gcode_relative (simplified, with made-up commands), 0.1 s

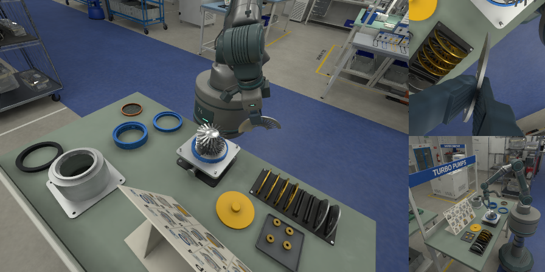R 281 359 291, -40 17 -90, -73 -66 20, 3. Base. Camera 740 572 647, -53 -49 -69, -74 66 10

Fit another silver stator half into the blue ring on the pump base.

G91 G1 X4.7 Y-13.8 Z0.4 A-0.5 B1.6 C-4.1 S0.0
